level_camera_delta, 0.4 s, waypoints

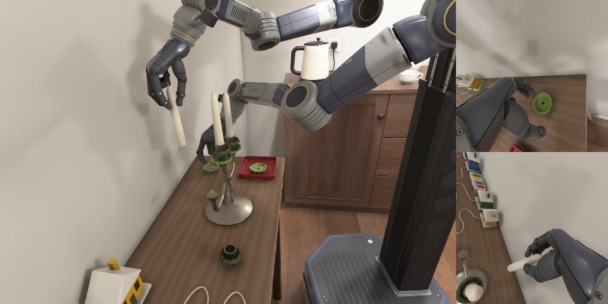R -153 185 613, 0 100 0, -89 0 -45, 11, tips 15 32 125, 24 58 125, 6 58 126, -10 41 61, -21 40 55. L -94 455 820, 0 100 0, 90 0 44, 72, tips 14 -4 124, 24 -90 126, 6 -91 126, -10 -40 66, -21 -39 59. Base. Camera 1288, -5 48 88, 99 11 0

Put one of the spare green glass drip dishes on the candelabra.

R500500500500500500489t500504499i499498500m500497499r500500500l500500500 L477505499500518501501t500500500i500500500m500500500r500500500l499500499 B500500500
